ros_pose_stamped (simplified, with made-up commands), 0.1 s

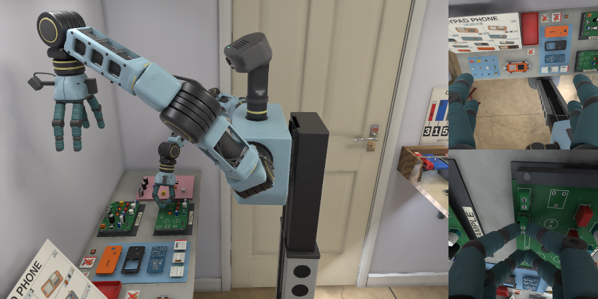R 414 -182 39, 12 37 -92, -98 -8 -16, 4, tips 19 -10 131, 19 10 131, -19 7 131, -19 -5 131. L 454 296 534, 0 0 -100, 0 -100 0, 112, tips 19 66 131, 19 -66 131, -19 -66 131, -19 66 131. Base. Camera 103 998 813, 4 -91 -41, -100 -5 0
right_pose: {position: {x: 0.4136, y: -0.1816, z: 0.0391}, orientation: {x: -0.731, y: 0.654, z: 0.080, w: 0.180}}
right_gripper: {position: 0.0036}
right_thumb: {thumb_x: 0.0185, thumb_y: -0.0099, thumb_z: 0.1308}
right_index: {index_x: 0.0186, index_y: 0.0098, index_z: 0.1307}
right_middle: {middle_x: -0.0186, middle_y: 0.0068, middle_z: 0.1305}
right_ring: {ring_x: -0.0186, ring_y: -0.0046, ring_z: 0.1305}
left_pose: {position: {x: 0.4544, y: 0.2959, z: 0.5340}, orientation: {x: 1.000, y: 0.000, z: -0.001, w: 0.001}}
left_gripper: {position: 0.1117}
left_thumb: {thumb_x: 0.0186, thumb_y: 0.0661, thumb_z: 0.1310}
left_index: {index_x: 0.0186, index_y: -0.0661, index_z: 0.1310}
left_middle: {middle_x: -0.0186, middle_y: -0.0661, middle_z: 0.1310}
left_ring: {ring_x: -0.0186, ring_y: 0.0661, ring_z: 0.1310}
base: {forward: 0.0000, left: 0.0000, turn_left: 0.000}

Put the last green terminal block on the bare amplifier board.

right_pose: {position: {x: 0.4133, y: -0.1813, z: 0.0356}, orientation: {x: -0.731, y: 0.655, z: 0.081, w: 0.177}}
right_gripper: {position: 0.0000}
right_thumb: {thumb_x: 0.0185, thumb_y: -0.0027, thumb_z: 0.1276}
right_index: {index_x: 0.0186, index_y: -0.0010, index_z: 0.1262}
right_middle: {middle_x: -0.0186, middle_y: -0.0035, middle_z: 0.1255}
right_ring: {ring_x: -0.0186, ring_y: 0.0061, ring_z: 0.1249}
left_pose: {position: {x: 0.4543, y: 0.2959, z: 0.5341}, orientation: {x: 1.000, y: 0.000, z: 0.000, w: 0.001}}
base: {forward: -0.0001, left: 0.0001, turn_left: 0.000}
